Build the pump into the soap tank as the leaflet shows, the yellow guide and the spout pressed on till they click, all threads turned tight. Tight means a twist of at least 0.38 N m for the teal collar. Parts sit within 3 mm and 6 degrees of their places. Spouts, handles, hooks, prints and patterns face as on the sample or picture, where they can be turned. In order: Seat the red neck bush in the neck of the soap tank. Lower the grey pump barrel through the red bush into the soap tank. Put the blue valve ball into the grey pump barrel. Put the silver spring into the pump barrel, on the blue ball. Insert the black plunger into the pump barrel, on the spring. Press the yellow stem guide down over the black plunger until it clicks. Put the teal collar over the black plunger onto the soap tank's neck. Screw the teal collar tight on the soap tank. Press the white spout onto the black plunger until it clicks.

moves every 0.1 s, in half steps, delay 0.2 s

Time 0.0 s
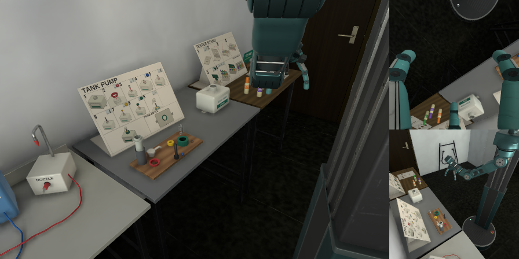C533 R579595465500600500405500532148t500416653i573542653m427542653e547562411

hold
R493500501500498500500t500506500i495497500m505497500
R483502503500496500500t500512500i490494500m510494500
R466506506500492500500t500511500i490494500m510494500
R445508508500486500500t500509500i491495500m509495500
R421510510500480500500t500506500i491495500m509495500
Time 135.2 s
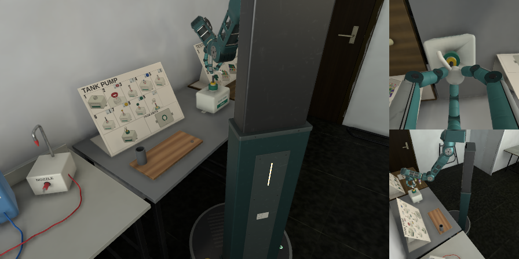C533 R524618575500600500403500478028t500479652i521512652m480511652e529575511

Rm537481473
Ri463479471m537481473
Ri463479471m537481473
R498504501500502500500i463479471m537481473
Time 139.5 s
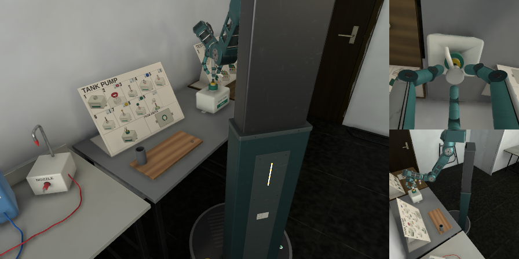C533 R524623576500600500410500456040t500471652i525514653m476514652e531577507

Rt500504500i496498500
Rt500501500i497498499m502499500
Rt500504498i493496497m506497497
Rt500507497i489494495m510494495
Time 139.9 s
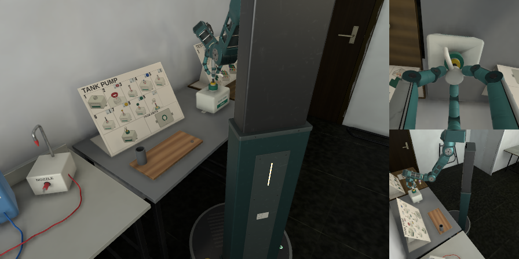C533 R524623576500600500410500456033t500475652i522513653m479512653e531577507

hold
hold
hold
hold
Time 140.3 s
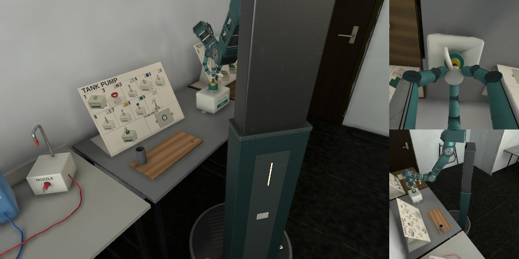C533 R524623576500600500410500456030t500476652i520512652m480512652e531577507

R500502500
R500502500500502500500
R500500500500512500500
R500500500500524500500
R500502500500536500500
R500500500500542500500
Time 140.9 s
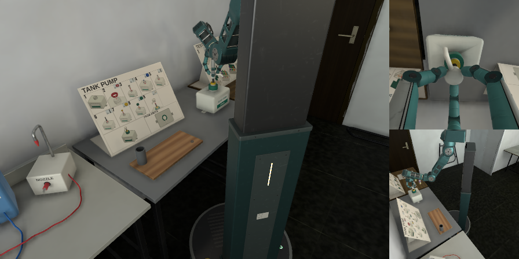C533 R524623576500600500408500462030t500476652i520512652m480512652e531577508

R500500500500538500500
R500500500500530500500t500505498i493496497m506496497
R500500500500516500500t500502499i498499499m502499499
Rt500499500i501500500m499500500
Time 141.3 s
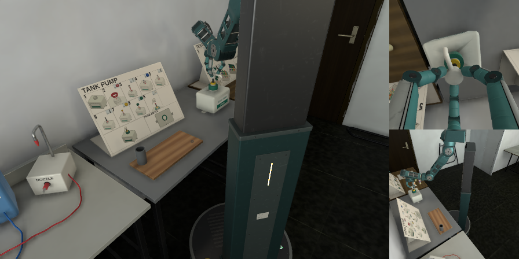C533 R524624576500600500400500491031t500476652i520512652m480512652e529574512

Rt500498500i501501500
Rt500498500i501501500m499501500
Rt500498500i502501500m498501500
Rt500496500i503502500m496502500
Rt500497500i504502500
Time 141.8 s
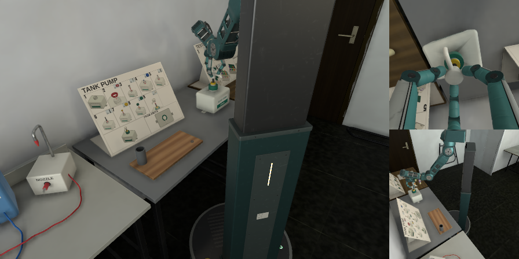C533 R524624576500600500400500493035t500474652i522513652m478513652e529573513

Rm497502500
Rt500499500
hold
hold
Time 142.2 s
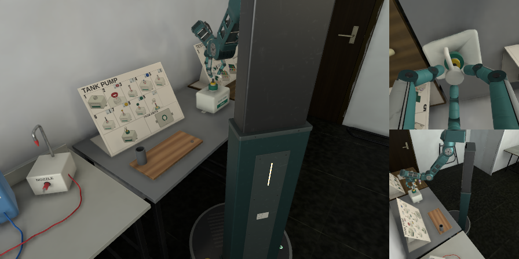C533 R524624576500600500400500493043t500470652i526515652m474515652e529573513

R500494500500498500500
R500484500500494500500
R500470500500488500500t500499500
R500460503500484500500
R498452514499484498500
